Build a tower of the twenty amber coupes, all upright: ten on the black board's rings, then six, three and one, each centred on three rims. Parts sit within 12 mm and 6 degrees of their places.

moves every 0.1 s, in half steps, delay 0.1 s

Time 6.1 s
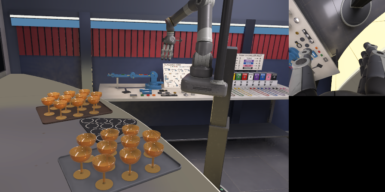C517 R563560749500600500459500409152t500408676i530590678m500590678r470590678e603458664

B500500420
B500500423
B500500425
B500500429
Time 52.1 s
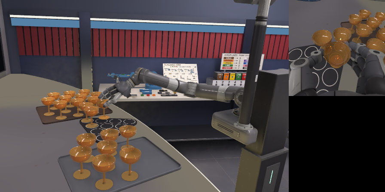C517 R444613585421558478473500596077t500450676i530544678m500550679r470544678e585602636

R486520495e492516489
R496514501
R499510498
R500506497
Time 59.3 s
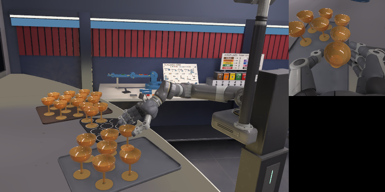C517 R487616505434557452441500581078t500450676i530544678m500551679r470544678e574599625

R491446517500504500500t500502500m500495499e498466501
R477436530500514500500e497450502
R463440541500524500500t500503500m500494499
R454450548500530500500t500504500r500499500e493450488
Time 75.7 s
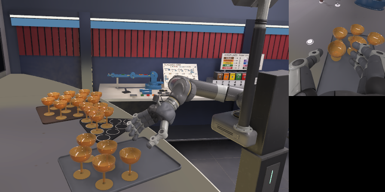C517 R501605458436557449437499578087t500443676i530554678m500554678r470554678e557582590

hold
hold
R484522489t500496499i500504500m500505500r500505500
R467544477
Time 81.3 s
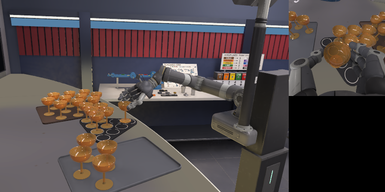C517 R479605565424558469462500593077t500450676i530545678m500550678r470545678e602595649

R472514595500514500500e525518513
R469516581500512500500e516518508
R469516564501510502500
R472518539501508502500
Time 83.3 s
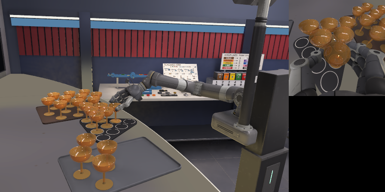C517 R464617584421558478472500596077t500450676i530545678m500550678r470545678e600603648

hold
R500502500
hold
hold
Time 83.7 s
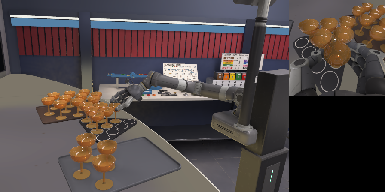C517 R463617584421558478472500596077t500450676i530545678m500550678r470545678e600603648

Rm500497500
Rt500501500m500499500
R500500500t500499500i500501500m500501500r500501500
Rt500497500i500503500m500502500r500503500
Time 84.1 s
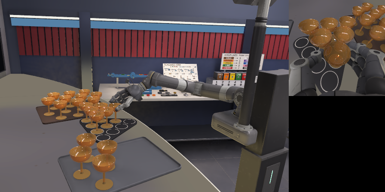C517 R463617584421558478472500596078t500450676i530545678m500551678r470545678e600603648

Rt500496500i500504500m500503500r500504500
R500498500t500495500i500505500m500505500r500505500
R506496501t500491500i500512500m500509500r500512500
R512492503498500501500t500493500m500505500
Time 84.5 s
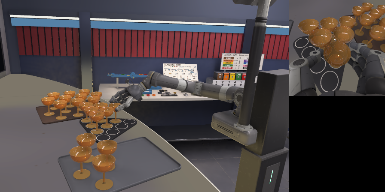C517 R464617584421558478472500596088t500444676i530551678m500556679r470551678e601603648

R524480505e518496511
R533464500i500503500e520486513
R540446490e517466512
R543434477500496500500e513452510
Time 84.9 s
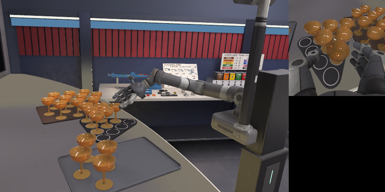C517 R471609584421557477473500596095t500440676i530558678m500558679r470558678e605599650

R540430457502494499500e502446506
R534432436500494497500
R526446415499492498500e472450483
R520462404500490500500e467464480
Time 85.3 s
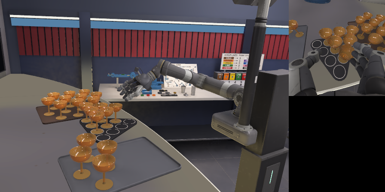C517 R478595570422557474468500595095t500440676i530558678m500558679r470558678e603587650

R513478402500490500500e459470473
R508488398500490500500e452478466
R504498396500490500500e449484463
R501504396500490500500e450484460
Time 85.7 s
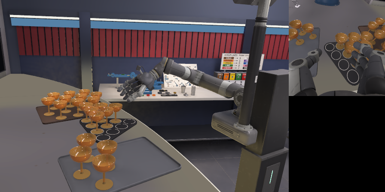C517 R480592548425558468461500592095t500440676i530558678m500558679r470558678e593582642

R501508396500490500500e450488458
R501510396498490501500e449494453
R500510397498490501500e447502450
R500512397500488500500e448498444
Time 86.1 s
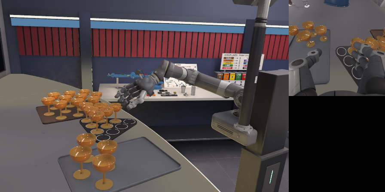C517 R480594524427557462454500589095t500440676i530558678m500558679r470558678e581580632

R500516397500488500500e450498440
R498516398498490501500e452504441
R498516398498492501500e453508438
R496518400500492500500e455510434
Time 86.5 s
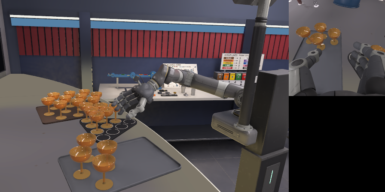C517 R480598501431558457448500585095t500440676i530558678m500558679r470558678e570580618

R495520398500492500500e458504429
R495520401498492501500e461506426
R495516414500494503500e469510436
R494516429500494503500e476510445
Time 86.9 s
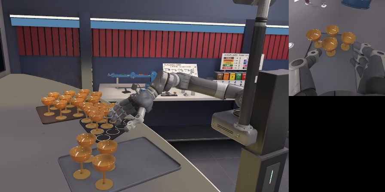C517 R479602480433558453443500582095t500440676i530558678m500558679r470558678e561581602

R492514450498496501500e483508458
R490512470e489510473
R493506488
hold
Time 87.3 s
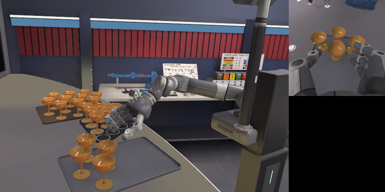C517 R477605471434557452441500581095t500440676i530558678m500558679r470558678e559582595

R501500502
hold
hold
hold
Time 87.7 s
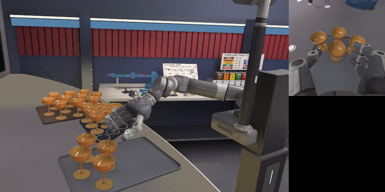C517 R477605471434557452441500581095t500440676i530558678m500558679r470558678e559583595

hold
R487522490502498499500
R471546479e488530471
R465554474
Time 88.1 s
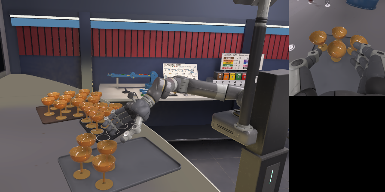C517 R474610469435558452441500580095t500440676i530558678m500558679r470558678e557586592

R467548477
R478534484500500503500
R486520491
hold
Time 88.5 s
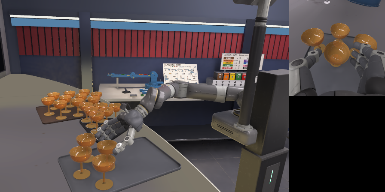C517 R468618465434558452441500580095t500440676i530558678m500558679r470558678e556590588

R500502500
hold
R500500500
hold
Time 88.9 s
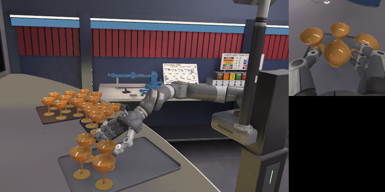C517 R468618465434557452441500580095t500440676i530558678m500558679r470558678e556590587

hold
hold
hold
Rt500509499i500491500m500493499r500491500
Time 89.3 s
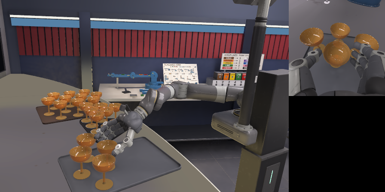C517 R468618465434557452441500580095t500440676i530558678m500558679r470558678e556590587

Rt500511499i500489500m500489499r500489500
Rt500502500i500499500m500501500r500499500
Rt500506500i500498500m500498500r500498500
Rt500500501
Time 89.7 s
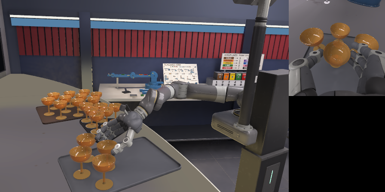C517 R468618465434557452441500580084t500446676i530552678m500554678r470552678e556590587

Rt500505500i500495500m500494500r500495500
Rt500503500i500497500m500497500r500497500
Ri500499500m500499500r500499500
Rt500507499i500498500m500497500r500498500
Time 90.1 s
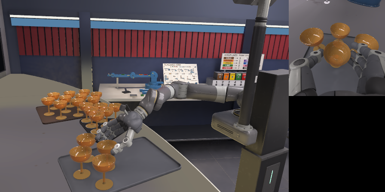C517 R468618465434557452441500580078t500449676i530549678m500551678r470549678e556590587

Rt500511499i500495500m500494500r500495500
Rt500511499m500493500
Rt500511499i500494500m500490500r500494500
Rt500508500m500491500
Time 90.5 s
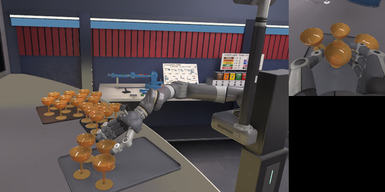C517 R468618465434557452441500580076t500453676i530544678m500552678r470544678e556590587

Rt500505500i500499500m500492500r500499500
Rt500503500i500501500r500501500
Rt500502500i500502500m500493500r500502500
R500496500t500502500i500502500r500502500
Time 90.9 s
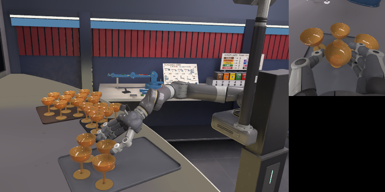C517 R468618465434557452441500580077t500453676i530543678m500552678r470543678e556590587

R501490502t500501499i500502500r500502500e500500500
R502476506i500502500m500494499r500502500e497494502
R502462516e503482510
R501458532500506500500t500502500e505472516
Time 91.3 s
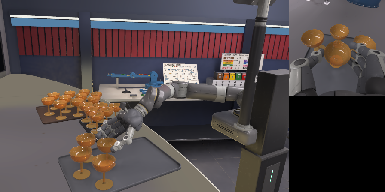C517 R468613467434557452441500581077t500451676i530545678m500551678r470545678e556588589

R499470548499516498500m500496500e507478522
R495478556500526500500r500501500e507476520
R495488556500532500500e506472511
R497494552500536500500t500504500m500495500r500499500e505474506
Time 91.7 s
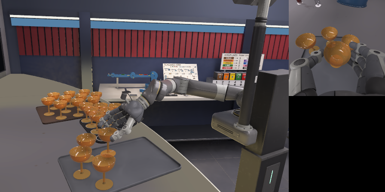C517 R467608479427557464456500590077t500450676i530545678m500551678r470546678e558583593

R496498554500538500500t500505500m500494500r500499500e501474494
R494498555502538499500i500499500e500474490
R495500556502538499500m500495500e501476492
R493500560503538500500t500503500i500500501e501478492
